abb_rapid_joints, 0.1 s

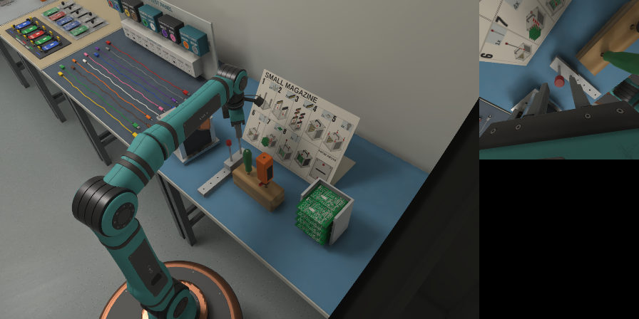R joints -6 -5 101 0 84 -131, 603 58 176, 0 -1 -100, -68 -73 0, 39. Base. Camera -100 -608 1142, 47 45 -76, 62 -78 -8
MoveAbsJ [-6.2,-5.0,101.2,-0.3,83.7,-130.6], vmax, fine, tool0;
g_MoveTo 38.9;
Set_base [0.0,0.0,0.0];

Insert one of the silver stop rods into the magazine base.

MoveAbsJ [-6.2,-4.9,103.0,-0.3,81.9,-130.6], vmax, fine, tool0;
Set_base [-0.1,0.0,0.0];
